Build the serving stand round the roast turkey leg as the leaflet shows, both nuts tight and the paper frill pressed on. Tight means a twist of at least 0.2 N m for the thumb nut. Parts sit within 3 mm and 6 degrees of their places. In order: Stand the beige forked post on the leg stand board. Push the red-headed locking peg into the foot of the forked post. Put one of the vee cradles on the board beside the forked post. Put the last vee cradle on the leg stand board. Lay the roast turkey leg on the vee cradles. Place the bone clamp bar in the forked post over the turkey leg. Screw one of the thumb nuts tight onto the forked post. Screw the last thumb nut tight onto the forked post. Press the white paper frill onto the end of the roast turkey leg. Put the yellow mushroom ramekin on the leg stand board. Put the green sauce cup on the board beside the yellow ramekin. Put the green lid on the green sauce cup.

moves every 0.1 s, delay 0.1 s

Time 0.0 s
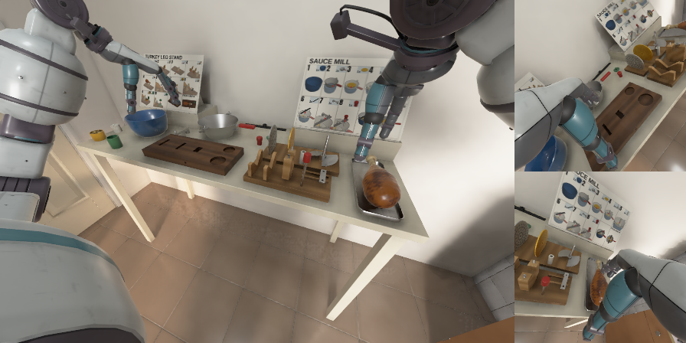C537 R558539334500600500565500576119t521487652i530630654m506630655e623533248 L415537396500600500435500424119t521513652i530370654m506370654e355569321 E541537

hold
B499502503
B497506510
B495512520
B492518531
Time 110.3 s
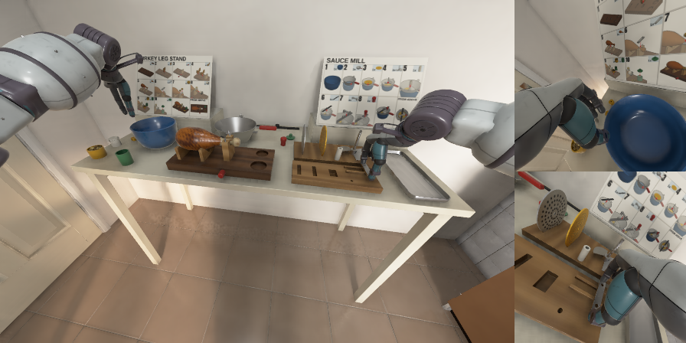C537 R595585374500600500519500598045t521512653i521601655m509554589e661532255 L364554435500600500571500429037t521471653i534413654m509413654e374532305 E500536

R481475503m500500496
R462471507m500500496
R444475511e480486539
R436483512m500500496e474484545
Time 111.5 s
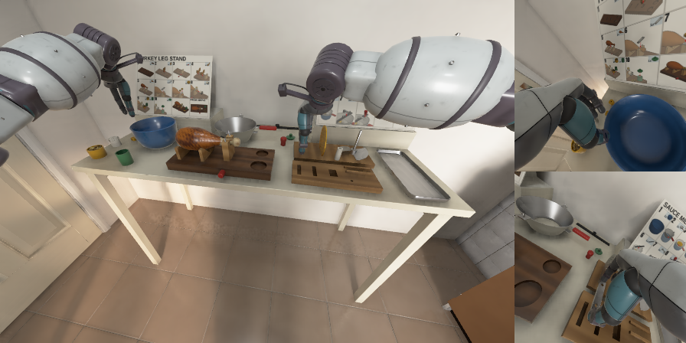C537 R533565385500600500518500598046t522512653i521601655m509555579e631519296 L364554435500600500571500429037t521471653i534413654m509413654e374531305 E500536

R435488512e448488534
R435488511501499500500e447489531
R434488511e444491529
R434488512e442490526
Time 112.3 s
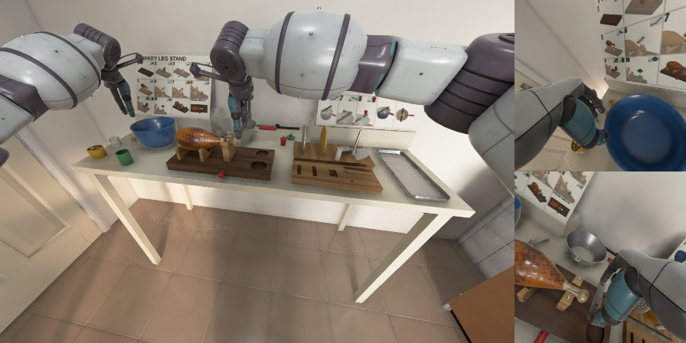C537 R481557394500600500517500598046t522512653i521601655m509555579e586510320 L364554435500600500571500429037t521471653i534413654m509413654e374532305 E500536

R468504506
R488508503
R501508501
R503505500
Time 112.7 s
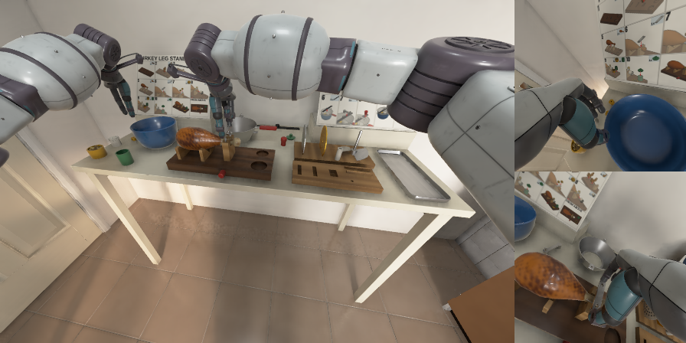C537 R469558396500600500517500598046t521512653i521601655m509556579e572511323 L364555435500600500571499429037t521471653i534413654m509413654e374532305 E500536

hold
hold
hold
hold
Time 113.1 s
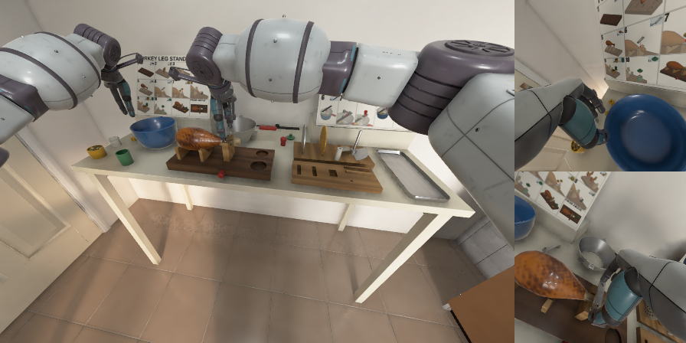C537 R470559396500600500517500598046t520512653i521601655m509556579e572512324 L364554435500600500571500429037t521471653i534413654m509413654e374532305 E500536

hold
hold
hold
R500502500
R500504500500501499500t502513500
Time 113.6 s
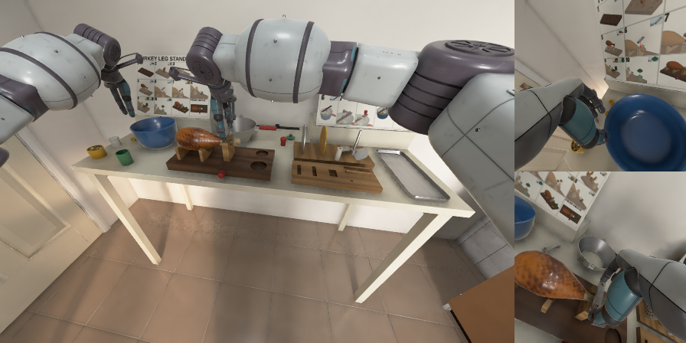C537 R470559396500600500517500598046t520512653i521601655m509556579e572512324 L364554435500600500571500429037t521471653i534413654m509413654e374532305 E500536

R500506499e497497500
R500506499500501499500e498498500
R500505500
R500506500
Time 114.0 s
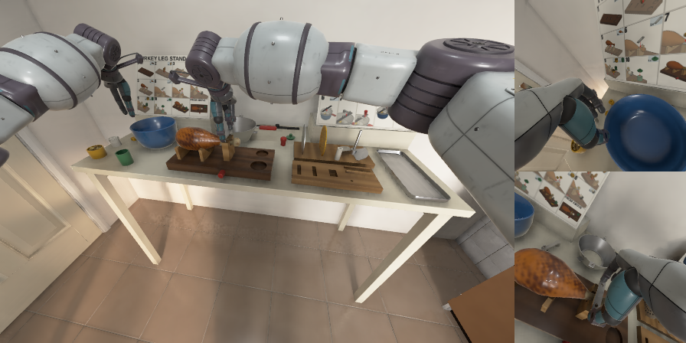C537 R470561396501600500518499598046t522512653i521601655m509556579e572511324 L364554435500600500571500429037t521471653i534413654m509413654e374532305 E500536

R500507500
R500507500
R500506500
R500505500
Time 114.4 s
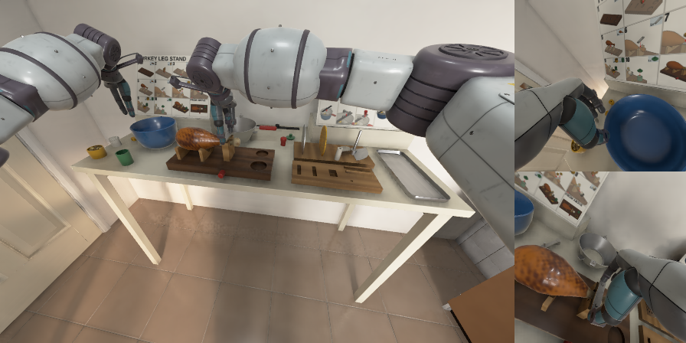C537 R470564396501600500519499598046t522512653i521601655m509556579e572513324 L364554435500600500571500429037t521471653i534413654m509413654e374532305 E500536

R500504500
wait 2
Rt500509500i501491500
Rt500503500i500497500
R500500500t500499500i500501500
hold
Rt500499500i500501500
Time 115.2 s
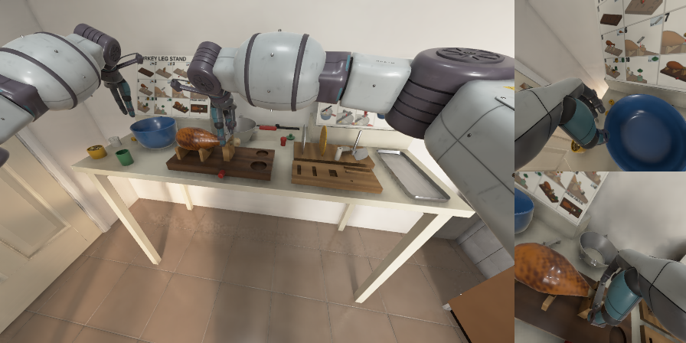C537 R470565396501600500519499598049t522510653i521603655m509556579e572514324 L364554435500600500571500429037t521471653i534413654m509413654e374532305 E500536

hold
Rt500497500i500503500
Rt500493500i500507500m500499504
Rt500493500i500508500m500498508
Rt500496500m500498509
Rt500499500m500500507
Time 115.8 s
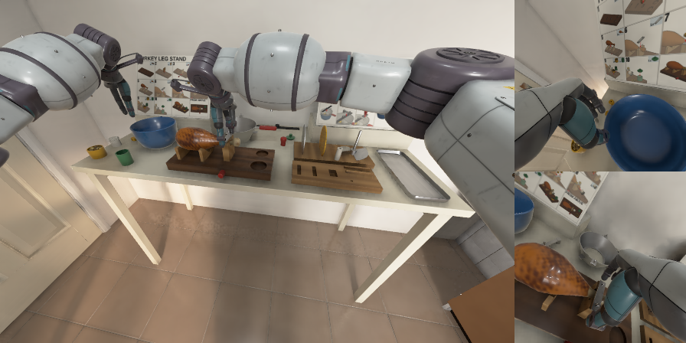C537 R470565396501600500519499598059t522503653i521611655m509554585e572514324 L364554435500600500571500429037t521471653i534413654m509413654e374532305 E500536

Rm500500506
Rt500501500
Rm500500502
hold
hold
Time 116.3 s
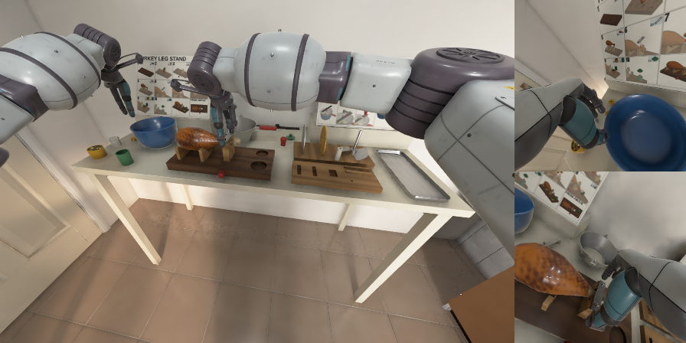C537 R470565396501600500519499598059t521504653i521612655m509554592e572514324 L364554435500600500571500429037t521471653i534413654m509413654e374532305 E500536

R500498500m500500501
R500491500
R505483501500501500500
R526480502500504500500e518489494
R551481504500508500500e534488490
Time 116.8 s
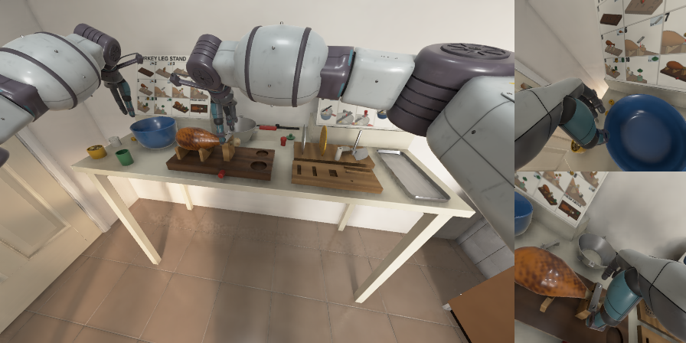C537 R471561396501600500519499598059t521504653i521612655m509554593e572513324 L364555435500600500571500429037t521471653i534413654m509413654e374532305 E500536

R567483505500511500500e546491486
R571486505499512500500e546495485
R570486506499512500500e543494484
R569486506499512500500e541495483
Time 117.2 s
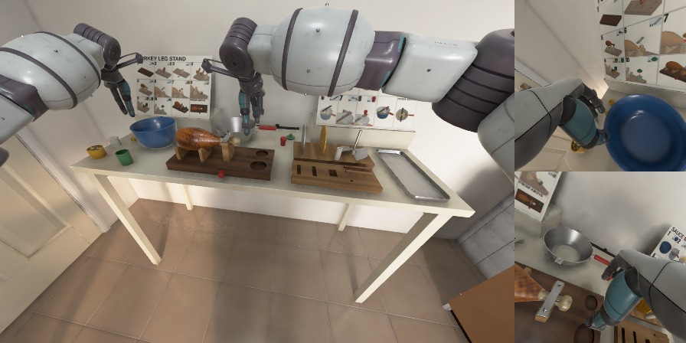C537 R497554398501600500534499594059t521504653i521612655m509554593e588509319 L364554435500600500571500429037t521471653i534413654m509413654e373532305 E500536

R569486505499512499500e539496482
R570486505500512499500e538497481
R570486505500511499500e536496480
R570487505500511500500e534497480
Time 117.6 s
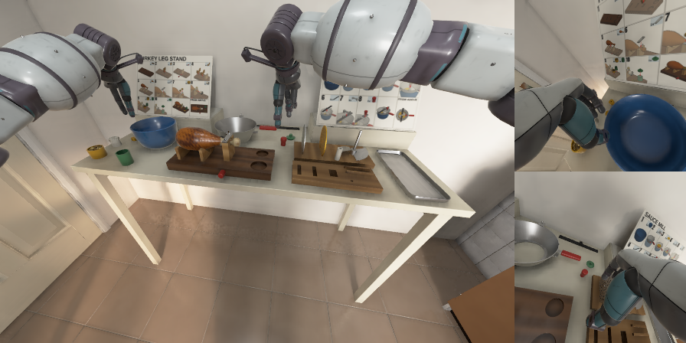C537 R525549400501600500549499587059t521504653i521612655m509554593e604508312 L364555435500600500571500429037t521471653i534413654m509413654e374532305 E500536

R570487505499512500500e531497480
R570486506499512499500e528499481
R569486506500512499500e526498481
R569486505500512499500e525500481
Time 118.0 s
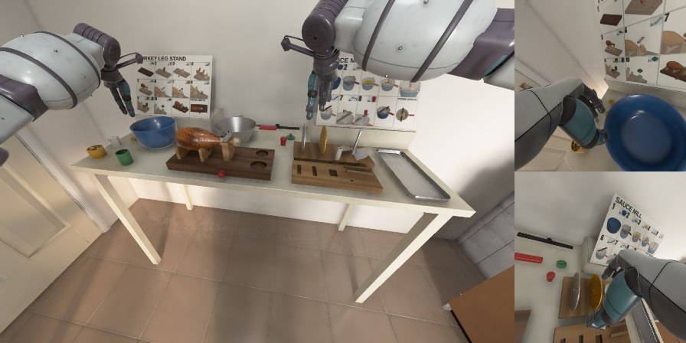C537 R553543403501600499562500579059t521504653i521612655m509554593e618507303 L364554435500600500571500429037t521471653i534413654m509413654e374531305 E500536

R570486505500512500500e522497482
R568487505500511499500e519499484
R559488505500510499500e515498486
R545492503500508499500e511498489
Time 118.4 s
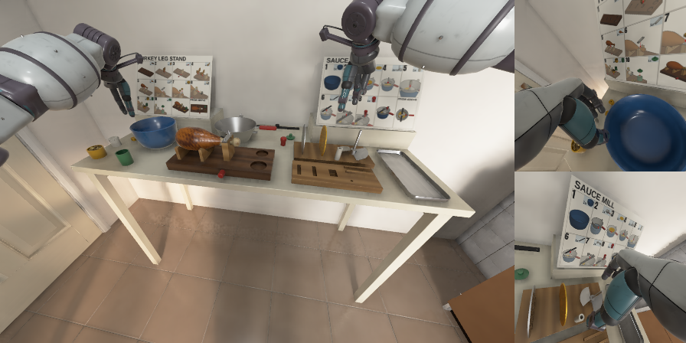C537 R580538405501600499574500568059t521504653i521612655m509554593e627506296 L364554435500600500571500429037t521471653i534413654m509413654e374532305 E500536

R526495502e506499494
hold
hold
hold
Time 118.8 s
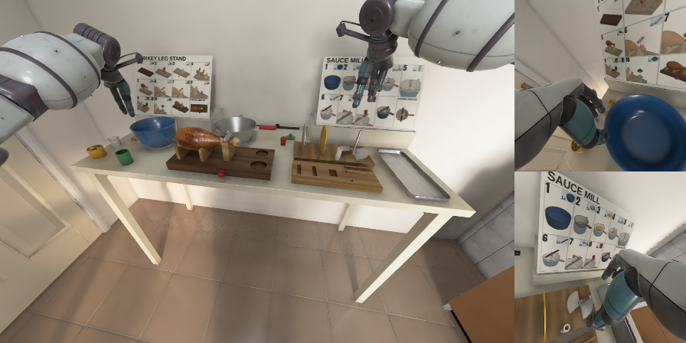C537 R590536405501600499577500564059t521504653i521612655m509554593e630506293 L364554435500600500571500429037t521471653i534413654m509413654e374531305 E500536

hold
B503502500
B510508500
B521516500
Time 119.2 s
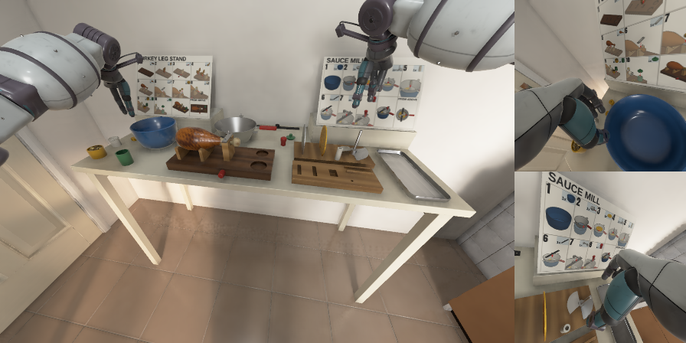C537 R589536405501600499577499564059t521504653i521612655m509554593e630506293 L363554435500600500571500429037t521471653i534413654m509413654e374532305 E500536

B531524500
B539530500
B543533500
B544533500
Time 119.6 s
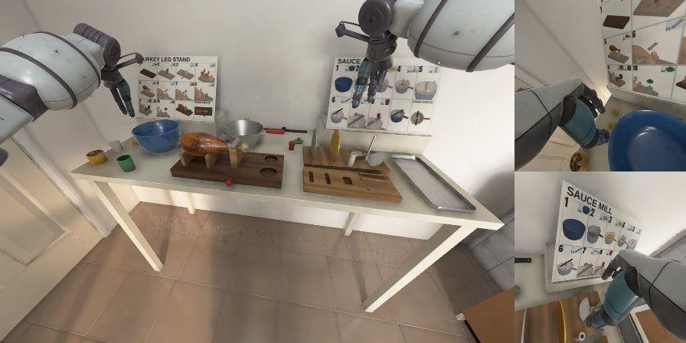C537 R589536405501600499577499564059t521504653i521612655m509554593e632506291 L363554435500600500571500429037t521471653i534413654m509413654e375532302 E500536

B540530499
B532524499
B522517500
B511508500
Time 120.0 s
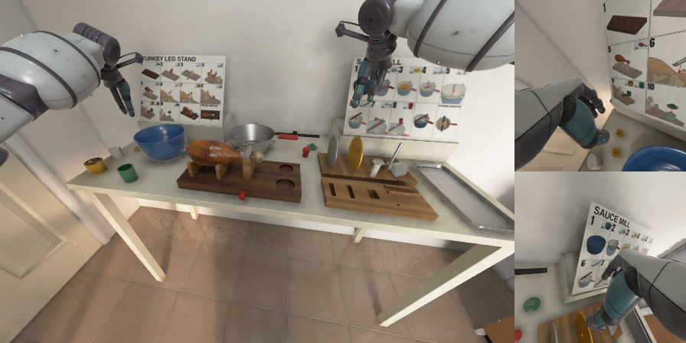C537 R589536405502600499577499564059t522504653i521612655m509554593e631505291 L364555434501600499571499429037t521471653i534413654m509413654e375531303 E500537

hold
hold
hold
hold
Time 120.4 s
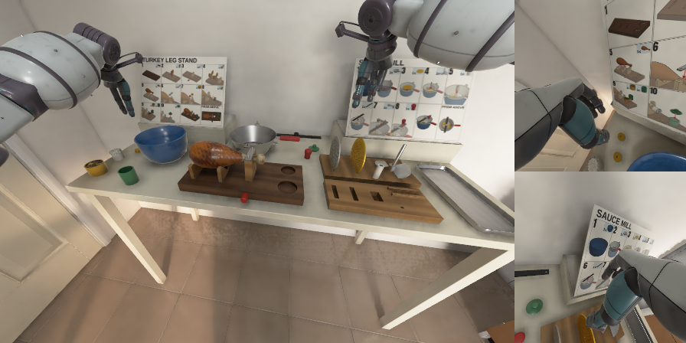C537 R589536405501600499577499564059t521504653i521612655m509554593e629506294 L364554435500600500571500429037t521471653i534413654m509413654e373531305 E500536

hold
hold
hold
hold
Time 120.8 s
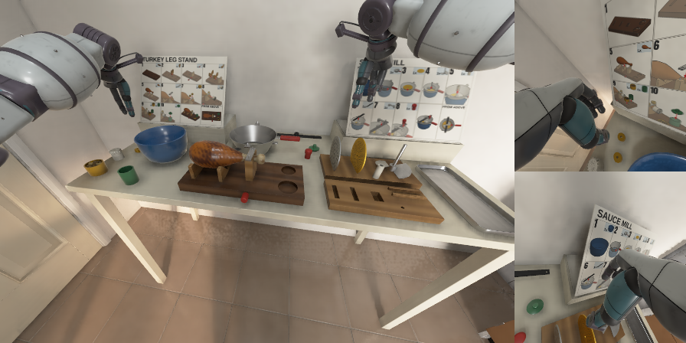C537 R589536405501600499577499564059t522504653i521612655m509554593e630506293 L363554435500600500571499429037t521471653i534413654m509413654e374531304 E500537

hold
hold
L499521500
L499541500
